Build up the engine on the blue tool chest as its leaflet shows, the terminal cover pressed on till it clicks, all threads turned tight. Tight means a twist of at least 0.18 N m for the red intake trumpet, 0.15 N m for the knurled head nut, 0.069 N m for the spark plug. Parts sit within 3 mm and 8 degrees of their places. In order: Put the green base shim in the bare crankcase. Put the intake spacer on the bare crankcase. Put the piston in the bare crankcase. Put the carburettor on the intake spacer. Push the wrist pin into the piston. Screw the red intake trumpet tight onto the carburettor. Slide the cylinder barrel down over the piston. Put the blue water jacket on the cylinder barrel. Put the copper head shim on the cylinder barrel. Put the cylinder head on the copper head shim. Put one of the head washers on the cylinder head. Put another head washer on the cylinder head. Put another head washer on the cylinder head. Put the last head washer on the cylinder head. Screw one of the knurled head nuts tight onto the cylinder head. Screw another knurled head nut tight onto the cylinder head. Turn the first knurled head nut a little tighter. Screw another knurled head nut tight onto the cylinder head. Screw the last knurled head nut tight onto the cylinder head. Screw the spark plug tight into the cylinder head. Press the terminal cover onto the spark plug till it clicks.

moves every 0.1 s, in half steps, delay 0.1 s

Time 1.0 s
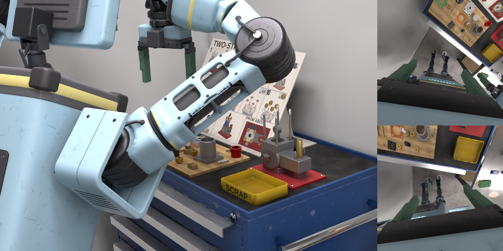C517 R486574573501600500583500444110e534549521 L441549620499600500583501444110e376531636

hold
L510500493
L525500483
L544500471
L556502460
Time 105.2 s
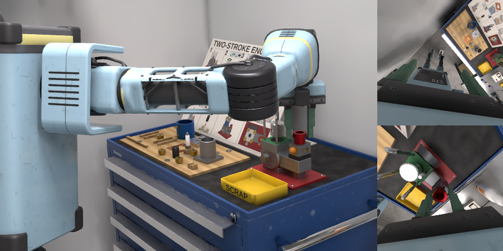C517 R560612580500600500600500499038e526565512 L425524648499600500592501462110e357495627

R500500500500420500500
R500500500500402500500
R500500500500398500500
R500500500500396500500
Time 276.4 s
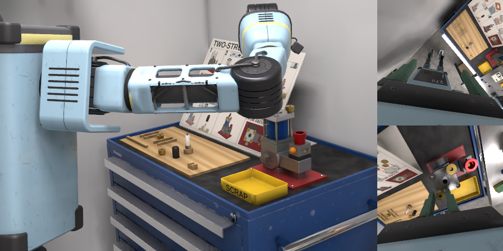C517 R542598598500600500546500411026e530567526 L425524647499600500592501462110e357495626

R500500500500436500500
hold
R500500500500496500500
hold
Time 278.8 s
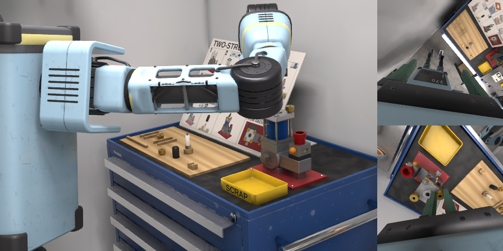C517 R542598597500600500402500519018e530567526 L425524647499600500592501462110e357495626

R502502504500610500500
R502502504500612500500
R502502504500612500500
R504502503499612498500
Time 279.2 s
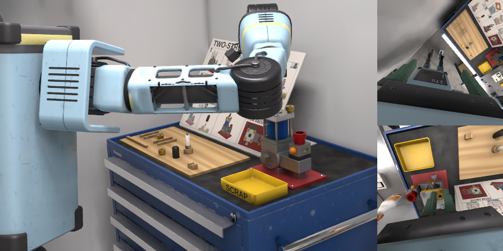C517 R542598597500600500448500586018e530567526 L425524647499600500592501462110e357495626

R504502503499612498500e501494502
R503502501500612500500
R503502501500610500500
R503502501500610500500
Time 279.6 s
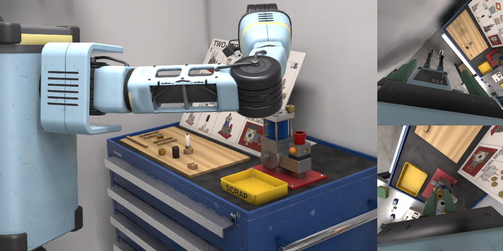C517 R542598598500600500529500596018e530567525 L425524648499600500592501462110e357495627

R503502501500610500500
R503502501500612500500
R503502501500588500500
R502502499500542500500
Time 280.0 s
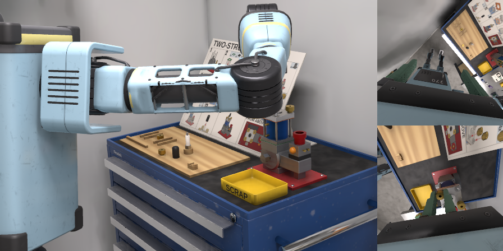C517 R542598598500600500590500543018e530567525 L425524648499600500592501462110e357495627

hold
hold
R502502499498500501510
R502502499498500501508
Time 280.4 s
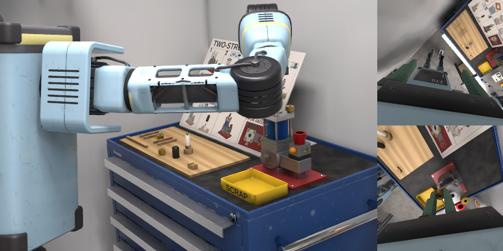C517 R542598598500600500597500525018e530567525 L425524648499600500592501462110e357495627

R500500500500500500500
hold
R498498501500492500500
R501500502500454500500
